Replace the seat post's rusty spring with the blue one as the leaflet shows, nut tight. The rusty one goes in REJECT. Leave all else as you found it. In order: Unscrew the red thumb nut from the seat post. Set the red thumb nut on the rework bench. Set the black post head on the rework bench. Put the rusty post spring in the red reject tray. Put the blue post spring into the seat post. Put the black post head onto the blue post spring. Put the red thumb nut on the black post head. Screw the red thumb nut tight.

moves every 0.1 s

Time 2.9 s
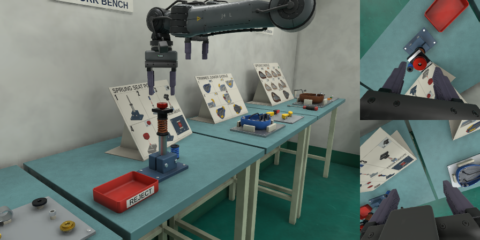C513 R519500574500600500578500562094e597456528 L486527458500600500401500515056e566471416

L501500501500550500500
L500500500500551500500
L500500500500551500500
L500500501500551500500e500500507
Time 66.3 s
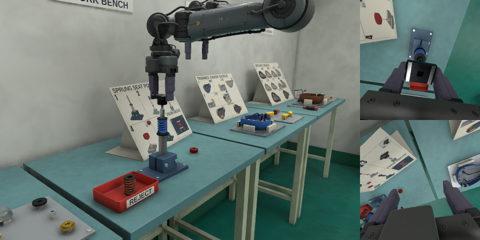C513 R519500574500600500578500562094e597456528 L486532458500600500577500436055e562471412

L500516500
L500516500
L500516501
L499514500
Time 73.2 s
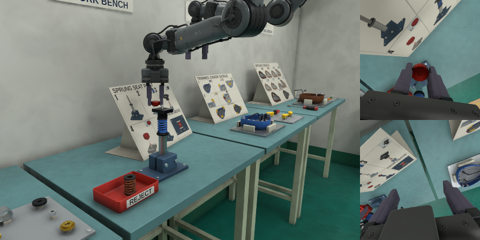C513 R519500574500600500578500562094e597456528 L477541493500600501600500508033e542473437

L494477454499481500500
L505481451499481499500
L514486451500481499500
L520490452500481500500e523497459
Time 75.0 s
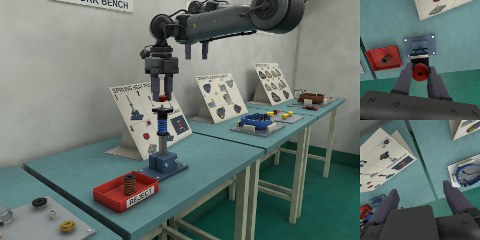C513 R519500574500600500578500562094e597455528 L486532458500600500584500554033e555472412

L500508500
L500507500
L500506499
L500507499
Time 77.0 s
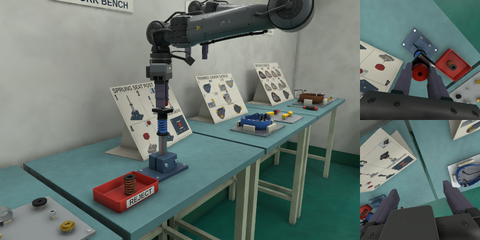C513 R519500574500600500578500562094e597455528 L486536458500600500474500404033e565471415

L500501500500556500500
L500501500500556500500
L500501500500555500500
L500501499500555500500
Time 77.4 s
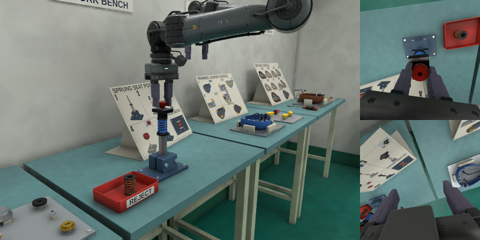C513 R519500574500600500578500562094e597455528 L486536458500600500411500454033e564471417

L500501499500556500500
L500501499500555500500
L500501499500555500500
L499501499500555500500
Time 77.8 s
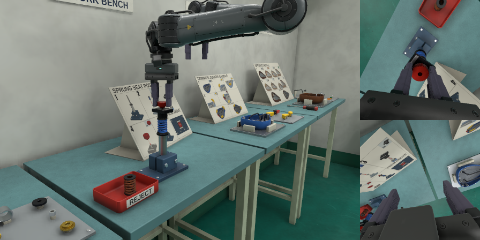C513 R519500574500600500578500562094e597455528 L486536458500600500406500535033e561472419

L499501499500556500500e485503506
L499501499500555500500
L499501499500555501500e492501499
L499501499500556501500e498500495
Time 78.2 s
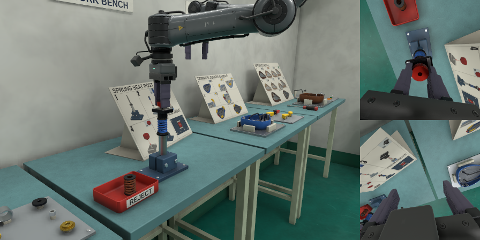C513 R519500574500600500578500562094e597456528 L486536458500600500463500593033e556473422

L499501500500552500510e500500495
L499501500500532500500
L499501500500512501500
hold
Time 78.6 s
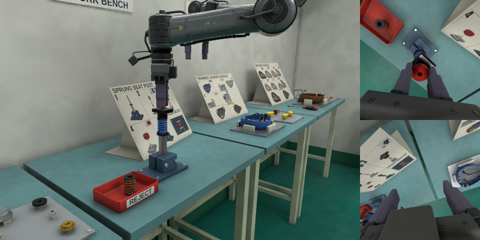C513 R519500574500600500578500562094e597455528 L486536458500600500512500599033e556473421

hold
L499500499500500500500
L500500499
hold
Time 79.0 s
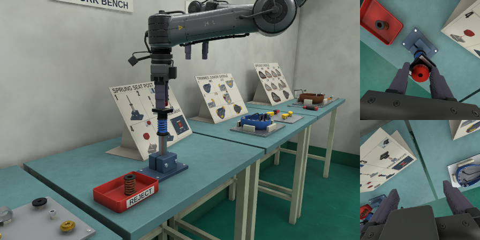C513 R519500574500600500578500562094e597455528 L486537458500600500512500599043e556473420

hold
hold
L500500500500477500500
L500500500500454500500
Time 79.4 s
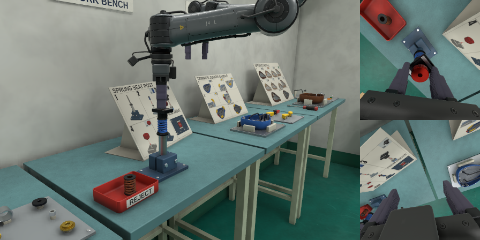C513 R519500574500600500578500562094e597455528 L486537458500600500488500599043e557472420

L501500500500446500500
L500499500500446500500
L499499500500446500500
L500500500500446500500
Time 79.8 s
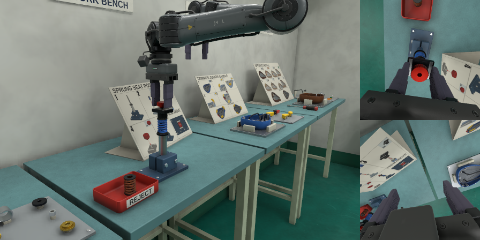C513 R519500574500600500578500562094e597455528 L486536458500600500418500558043e562472419

L501500500500446500500
L500500500500446500500
L499500500499447500500
L500500500499446500500
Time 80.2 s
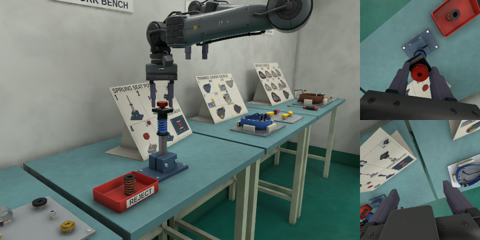C513 R519500574500600500578500562094e597455528 L486536458501600500401501490043e564471417

L500500500500446501500
L500500500500446501500
L500500500500446500500
L499500500500446500500
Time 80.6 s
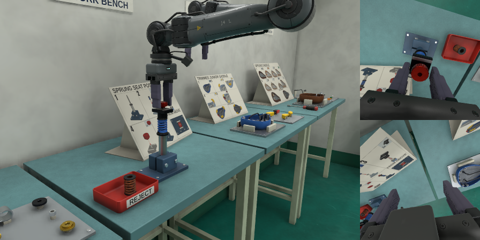C513 R519500574500600500578500562094e597455528 L486536458500600500441500419043e565471415

L500500500500446500500
L500500500500446500500
L500500500500446500500
L500500500500446500500
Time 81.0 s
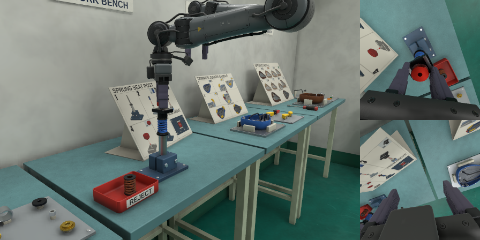C513 R519500574500600500578500562094e597455528 L486536458500600500529500404043e563471415

L500500500500446500500
L500500500500446500500
L500499500500447500500
L500499500500447500500
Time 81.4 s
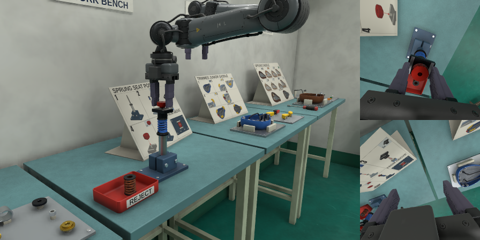C513 R519500574500600500578500562094e597455528 L486536458500600500590500457043e560472416

L500500500500446500500
L500501500500449499477
L499500500500467500500
L499500500499487500500
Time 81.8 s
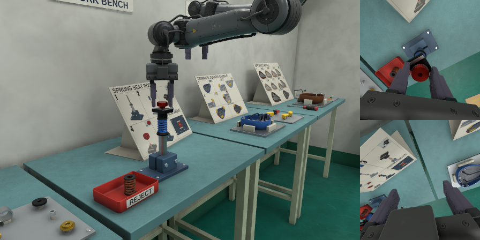C513 R519500574500600500578500562094e597455528 L486536458500600500599500516034e557472418

hold
L500500499500500500500
L500500499500500500500
hold
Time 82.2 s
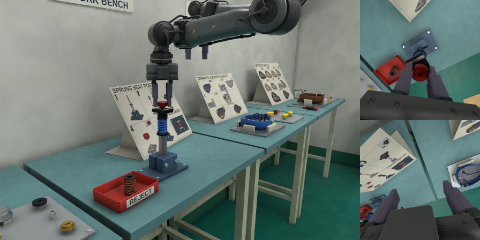C513 R519500574500600500578500562094e597455528 L486536458500600500599500517032e556472418

hold
hold
L500500499500523500500
L500500499500546500500
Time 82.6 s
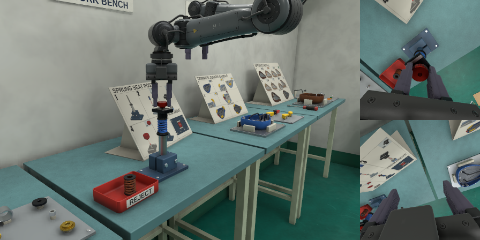C513 R519500574500600500578500562094e597455528 L486536458500600500600500494032e557472418

L500500499500554500500
L500500499500555500500
L499500499500556500500
L499500499500556500500
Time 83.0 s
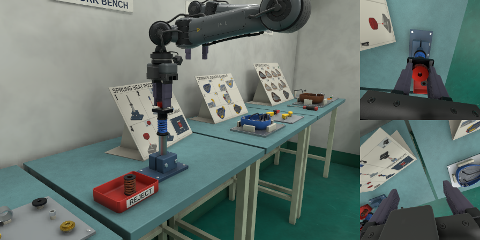C513 R519500574500600500578500562094e597455528 L486536458500600500563500422032e561471415

L499500499500556500500
L499500500500555500500
L499500500500555500500
L499500500500556500500
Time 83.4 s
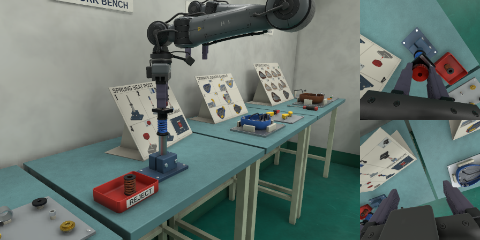C513 R519500574500600500578500562094e597455528 L486536458500600500485500401032e564471415

L499500500500556500500
L499500500500556501500
L499500500500555501500
L499500500500555500500
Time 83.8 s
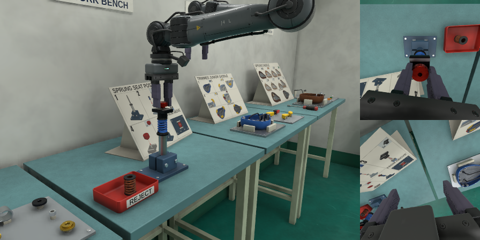C513 R519500574500600500578500562094e597455528 L486536458500600500416500445032e565471415

L499500500500555500500
L499500500500555501500
L499500500500555500500
L500500500500555500500
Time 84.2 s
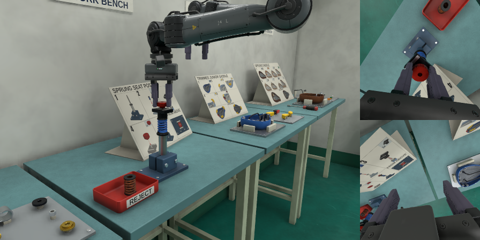C513 R519500574500600500578500562094e597455528 L486536458500600500403500526032e563471417

L500500500500555500500
L500500500500554500500
L500500500500554500500
L500500500500555500500
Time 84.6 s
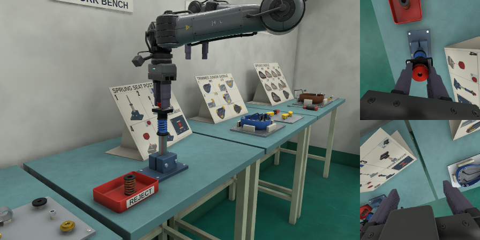C513 R519500574500600500578500562094e597455528 L486536458500600500454500589032e560472419

L500500500500555500500
L500500500500550500511
L500500500500531500500
hold
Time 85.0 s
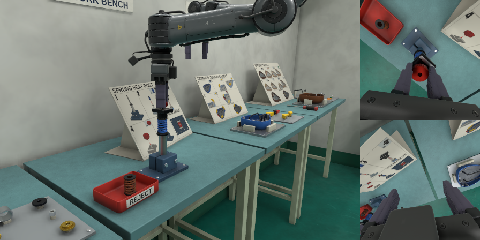C513 R519500574500600500578500562094e597455528 L486536458500600500512500599032e556473420

L500500500500501500500
hold
hold
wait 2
L500500500500477500500
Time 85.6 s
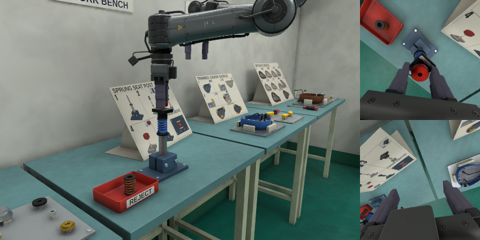C513 R519500574500600500578500562094e597455528 L486536458500600500507500600043e556473420

L500500500500454500500
L501500500500446500500
L500500500500446500500
L500500500500446501500
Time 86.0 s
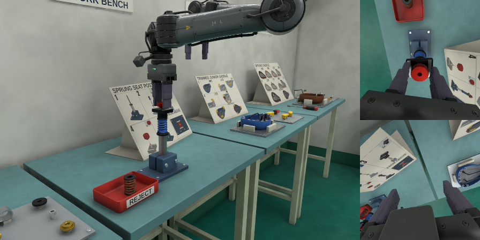C513 R519500574500600500578500562094e597455528 L486536458500600500432500573043e560472419

L500500499500446501500
L500500499500446500500
L500500501500446500500
L500500501500446500500
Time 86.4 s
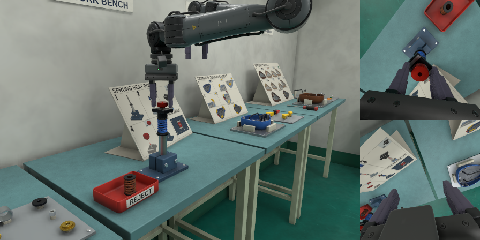C513 R519500574500600500578500562094e597455528 L486537458500600500400500499043e563471416

L500500500500446500500
L500500500500447500500
L500500499500446500500
L500500499500446500500
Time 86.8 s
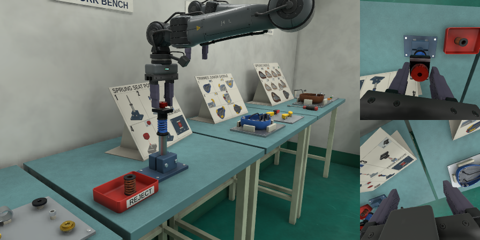C513 R519500574500600500578500562094e597455528 L486537458500600500426500433043e565471415

L500500500499446500500
L499500500499447500500
L499500500500447500500
L500500501500446500500
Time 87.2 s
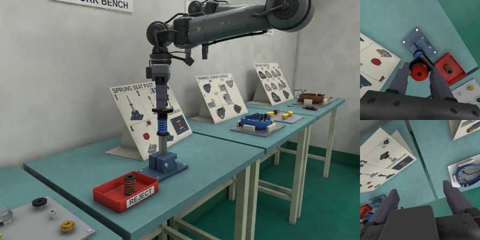C513 R519500574500600500578500562094e597455528 L486537458500600500509500400043e564471415

L500500501500446500500
L500500500500446500500
L500500500500446500500
L500500499499446500500
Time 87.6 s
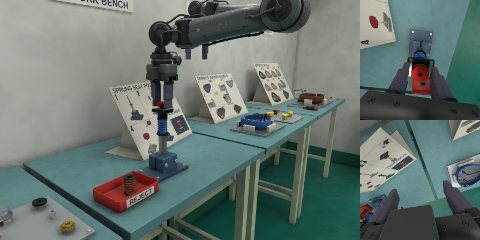C513 R519500574500600500578500562094e597455528 L486537458500600500579500439043e561471416

L500500500499446500500
L500500500500446500500
L500500500500450500477
L500500500500468500500
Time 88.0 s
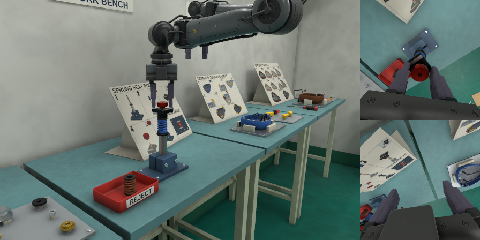C513 R519500574500600500578500562094e597455528 L486536458500600500599500511043e557472418

L500500499500486500500
hold
hold
hold
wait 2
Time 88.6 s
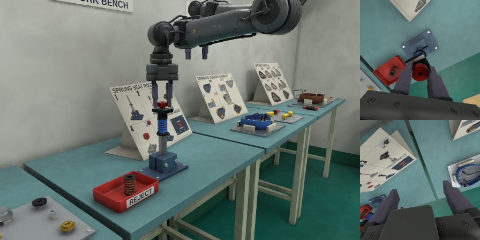C513 R519500574500600500578500562094e597455528 L486537458500600500598500517033e557472419

L500500501500523500500
L500500501500546500500
L500500500500555500500
L500500500500555500500
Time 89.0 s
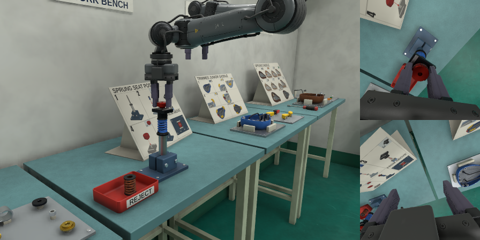C513 R519500573500600500578500562094e597455528 L486537458500600500593500462033e560472417

L500500500500554500500
L500500500500554501500
L500500500500554501500
L500500500500555500500
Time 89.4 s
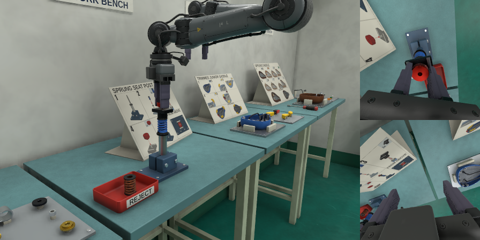C513 R519500574500600500578500562094e597455528 L486537458500600500535500406033e563471415

L500500500500554500500
L500500500500554500500
L500500500500554500500
L500500500500555500500
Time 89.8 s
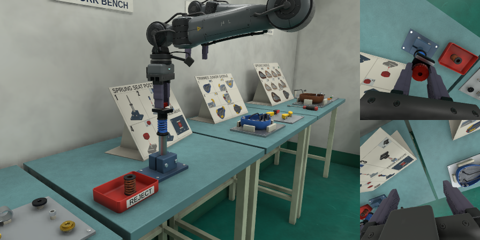C513 R519500574500600500578500562094e597455528 L486537458500600500454500411033e564471415

L500500500500554500500
L500500499500554500500
L500500499500554500500
L500500499500554500500
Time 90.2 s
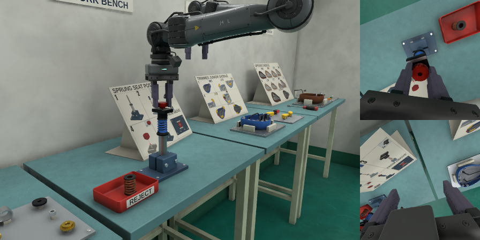C513 R519500574500600500578500562094e597455528 L486537458500600500403500474033e564471415

L500500499500555500500
L500500499500554500500
L499500499500554500500
L499500499500555500500
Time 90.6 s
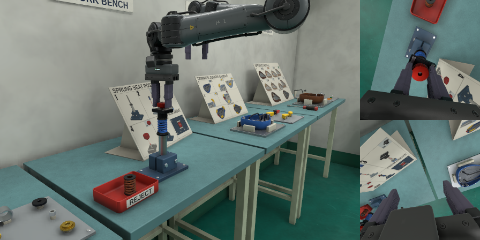C513 R519500574500600500578500562094e597455528 L486537458500600500416500554033e562471417

L499500499500554500500
L499500499500554500500
L499500499500554500500
L499500500500551500510
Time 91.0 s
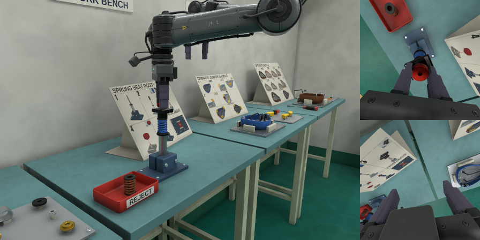C513 R519500574500600500578500562094e597455528 L486537458500600500484500599033e558472420

L499500500500531500500
L499500500500511500500
hold
hold
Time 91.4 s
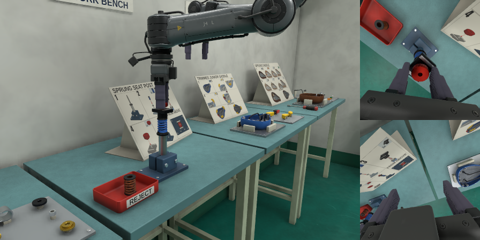C513 R519500574500600500578500562094e597455528 L486537458500600500512500599043e555473421

hold
L500500500500476500500
L500500500500453500500
L501500500500446500500
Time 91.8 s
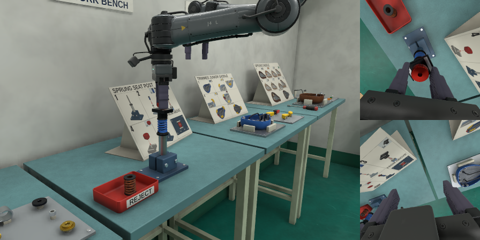C513 R519500574500600500578500562094e597455528 L486537458501600500467500595043e558472420

L500500500500446501500
L500500500500446501500
L500500499500446500500
L500500500500446500500
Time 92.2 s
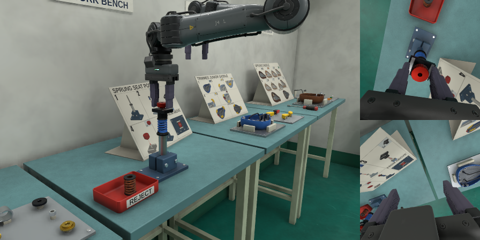C513 R519500574500600500578500562094e597455528 L486537458500600500408500540043e562471417

L500500500500446500500
L499500500500447500500
L500500501500447500500
L500500500499446500500
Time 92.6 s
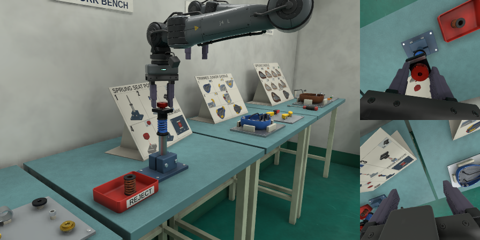C513 R519500574500600500578500562094e597455528 L486537458500600500409500460043e564471416

L500500499499446500500
L499500500500446500500
L500500500500446500500
L500500500500446500500
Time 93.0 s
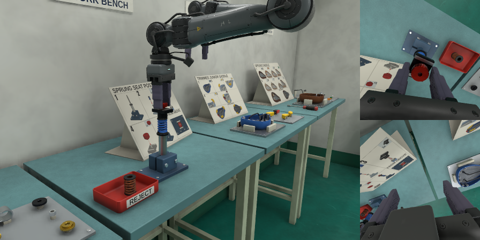C513 R519500574500600500578500562094e597455528 L486537458501600500468500405043e564471415

L500500500500446501500
L500500501500446500500
L500500500500446500500
L500500500500446500500
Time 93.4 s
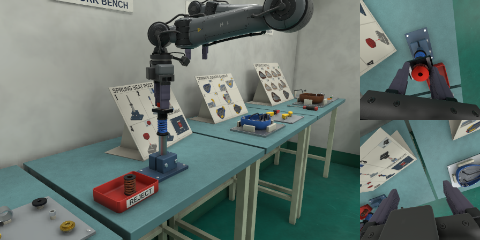C513 R519500574500600500578500562094e597455528 L486537458500600500548500413043e563471415

L500500499500446500500
L500500500500446500500
L500500500500446500500
L500500500499447500500
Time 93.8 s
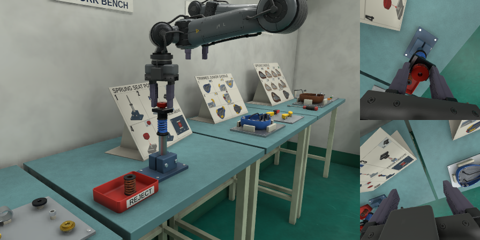C513 R519500574500600500578500562094e597455528 L486537458500600501594500467043e560472417

L500500500499450499477
L499500500500467500500
L500500500500487500500
L501500500500497500500
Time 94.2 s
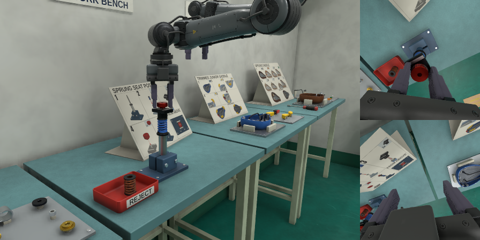C513 R519500574500600500578500562094e597455528 L486537458500600500599500517033e557472419

hold
hold
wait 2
L500500500500523500500
L500500500500546500500
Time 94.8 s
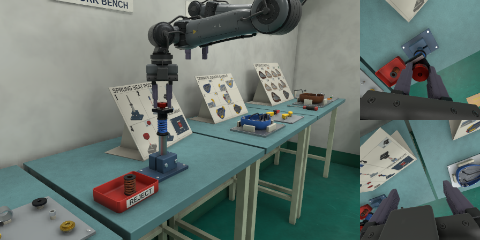C513 R519500574500600500578500562094e597455528 L486537458500600500599500513032e557472418

L500500500500554500500
L500500500500555500500
L500500500500555500500
L500500500500555500500
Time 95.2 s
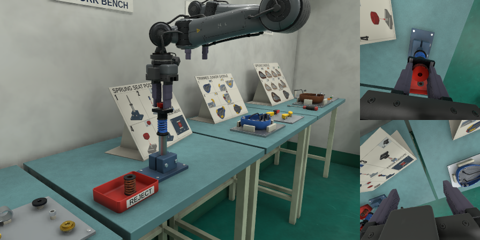C513 R519500574500600500578500562094e597455528 L486537458500600500570500429032e561471416

L500500500500555500500
L500500500500554500500
L500500500500554500500
L500500500500554500500
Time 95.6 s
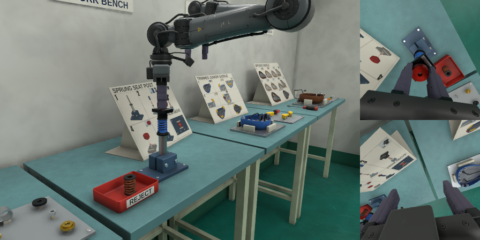C513 R519500574500600500578500562094e597455528 L486537458500600500505500400032e564471415

L500500500500554500500
L500500500500555500500
L500500500500555500500
L500500500500554500500
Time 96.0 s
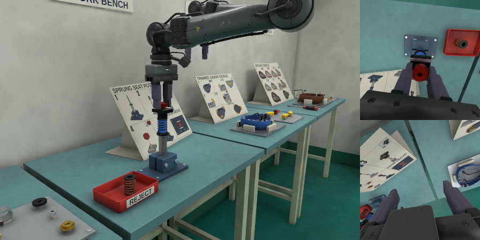C513 R519500574500600500578500562094e597455528 L486537458500600500422500437032e564471415

L500500500500554500500
L500500500500555500500
L500500500500554500500
L500500500500554500500
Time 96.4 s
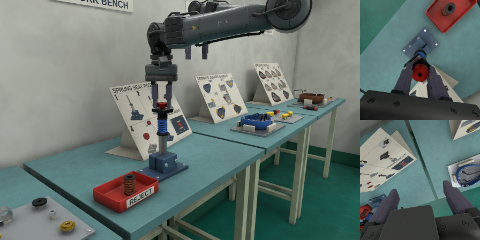C513 R519500574500600500578500562094e597455528 L486537458500600500401500515032e563471416

L499500500500555500500
L499500500500555500500
L499500500500554500500
L499500500500554500500
